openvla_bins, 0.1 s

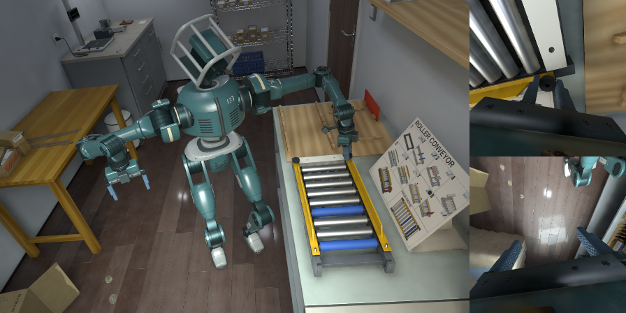R -385 128 1178, 12 79 61, 92 -31 22, 110. L 492 -7 1367, 25 82 52, 51 -57 65, 31. Base. Camera 972, -12 -79 -61

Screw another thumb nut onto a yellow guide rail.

128 128 128 128 128 128 255 128 128 128 128 128 128 97 128 128 128
